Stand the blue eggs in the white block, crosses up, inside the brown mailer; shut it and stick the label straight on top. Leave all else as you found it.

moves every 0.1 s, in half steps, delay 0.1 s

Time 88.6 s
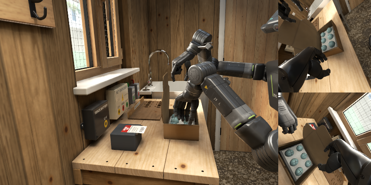C513 R549534485495599513401497484031t515515625i515578625m507543574r490541564l478541557e609526543 L546572433484598494506495400029t515476624i521432625m504430625r488429622l472427609e590570366

R406452501470556499500l500499501e491442427 L503522582510542512500
R426484505480538500500e490478445 L502516553506528509500
R463500503492518501500 L502508525503512505500
Rl501499501 L502496509
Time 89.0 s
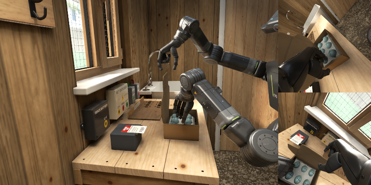C513 R533522483499600493402501522031t515515625i515578625m507543574r490541566l478540559e608510530 L546577449476597505477500403032t515477624i521430625m504429625r488429622l472427609e587574376

R504500503
R503500505500500502500
hold
hold
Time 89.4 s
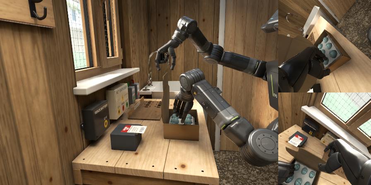C513 R532522483498600492403500524031t515515625i515578625m507543574r490541566l479539560e608510529 L546576450475597506476500403032t515477624i521430625m504429625r488429622l472427609e587574376

R502498500
L504496501
hold
L504496501
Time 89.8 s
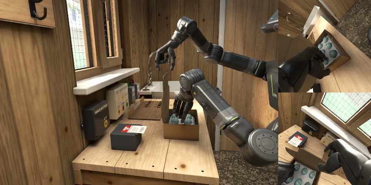C513 R532522483498600492403500524031t515515625i515578625m507543574r490541566l479539560e608510529 L546576450475597506476500403032t515477624i521430625m504429625r488429622l472427609e587574376

hold
hold
R506514503t499503500i500497500 L502510502500502500500t500497500i500503500m500503500r500503500l500502500
R509532504500500502500t499509500i500492500 L501524504t500494499m500501500l500503500
R507538505500502502500t500512500i501488500 L501530504t501483496i500508498m500504499
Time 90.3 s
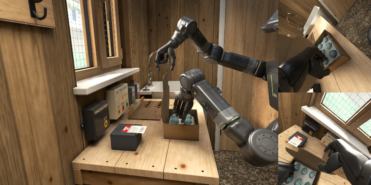C513 R532523483498600492403500524030t515515625i515578625m507543574r490541566l479539560e608511530 L546577450475597507475500403031t515476624i521431625m504430625r488430622l472428609e587574376

R505532505t500502500i500498500 L502526502t500496499i500502499m500501499
R504528503t501506499i501493499m500500498r500500498l500501498 L502524500t500504501i500498500m500501500
R504524501t500503500i500496500m500500501r500499500l500501500 L502522500500500502500m500500501
R504514501t500504500l500500501 L504514501i500498501
